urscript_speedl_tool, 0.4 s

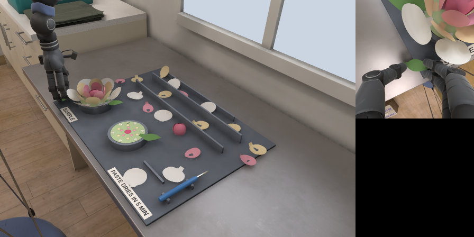R -422 603 969, 8 100 -3, 11 -4 -99, 40, tips 0 -31 177, 15 30 178, -15 33 178. Base. Camera 634, 2 60 80, 100 -3 0

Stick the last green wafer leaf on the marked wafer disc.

speedl(in_tool([0.000, 0.000, 0.000, 0.00, 0.00, 0.00]), a=5)
rq_move(201)
set_thumb([0.000, 0.010, -0.003])
set_index([0.000, -0.006, -0.003])
set_middle([0.000, 0.001, -0.002])
set_base([0.000, 0.000, 0.000])
